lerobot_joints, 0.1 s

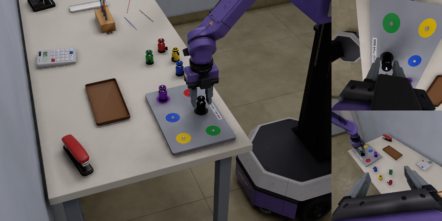R joints 125 76 70 127 87 47 -18, 510 -160 310, 58 59 -55, 78 -59 19, 94. L joints 126 2 -1 80 14 -53 98, 581 267 56, 0 0 -100, 100 -6 0, 38. Torso joints 769. Camera 982 1301 946, -20 -74 -64, -95 30 -5
{"right_j1.pos": 125.1, "right_j2.pos": 76.1, "right_j3.pos": 69.9, "right_j4.pos": 127.2, "right_j5.pos": 86.5, "right_j6.pos": 46.9, "right_j7.pos": -18.3, "right_grip.pos": 100, "left_j1.pos": 125.6, "left_j2.pos": 1.9, "left_j3.pos": -1.4, "left_j4.pos": 80.4, "left_j5.pos": 14.0, "left_j6.pos": -52.8, "left_j7.pos": 97.9, "left_grip.pos": 40, "t1.pos": 768.5}

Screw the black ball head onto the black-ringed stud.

{"right_j1.pos": 125.1, "right_j2.pos": 76.2, "right_j3.pos": 69.9, "right_j4.pos": 127.2, "right_j5.pos": 86.5, "right_j6.pos": 46.8, "right_j7.pos": -18.3, "right_grip.pos": 100, "left_j1.pos": 125.6, "left_j2.pos": 1.8, "left_j3.pos": -1.4, "left_j4.pos": 80.3, "left_j5.pos": 14.1, "left_j6.pos": -52.8, "left_j7.pos": 98.1, "left_grip.pos": 0, "t1.pos": 768.5}
